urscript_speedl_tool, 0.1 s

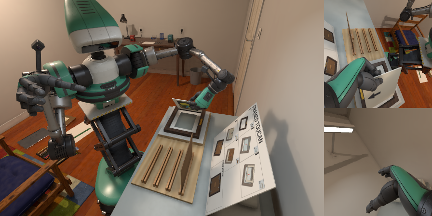R -236 174 343, 95 12 -29, -24 -35 -91, 96, tips 15 -12 123, 21 106 124, 4 106 125, -13 107 122, -28 104 102. L 126 473 748, -46 59 66, 42 -50 75, 0, tips 16 -39 124, 21 -52 126, 3 -49 124, -12 -46 121, -27 -49 109. Base. Camera 1463, -2 56 83, 100 4 0

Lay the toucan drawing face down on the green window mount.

speedl(in_tool([0.000, 0.000, 0.000, 0.00, 0.00, 0.00]), a=5) # right
rq_move(0) # right
set_thumb([0.000, 0.000, 0.000]) # right
set_index([0.000, 0.000, 0.000]) # right
set_middle([0.000, 0.000, 0.000]) # right
set_ring([0.000, 0.000, 0.000]) # right
set_little([0.000, 0.000, 0.000]) # right
speedl(in_tool([-0.017, -0.010, 0.020, -0.06, 0.11, 0.03]), a=5) # left
rq_move(255) # left
set_thumb([0.000, 0.000, 0.000]) # left
set_index([0.000, 0.000, 0.000]) # left
set_middle([0.000, 0.000, 0.000]) # left
set_ring([0.000, 0.000, 0.000]) # left
set_little([0.000, 0.000, 0.000]) # left
set_base([0.000, 0.000, 0.00])
